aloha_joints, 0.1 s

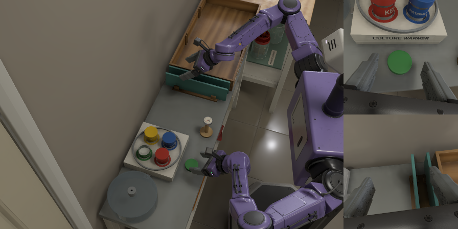R joints 134 77 44 128 31 72 51, 545 -332 187, 72 -13 -68, -18 -98 0, 94. L joints 105 39 51 132 4 63 82, 465 50 64, 67 -34 -66, -45 -89 0, 73. Torso joints 761. Camera 490 764 1395, 6 -57 -82, -100 -10 -1
[1.833, 0.680, 0.895, 2.305, 0.064, 1.091, 1.434, 0.78, 2.341, 1.351, 0.772, 2.231, 0.545, 1.255, 0.894, 1.00, 0.761]

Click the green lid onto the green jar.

[1.817, 0.665, 0.899, 2.280, 0.061, 1.083, 1.439, 0.78, 2.340, 1.351, 0.772, 2.230, 0.545, 1.254, 0.894, 1.00, 0.761]
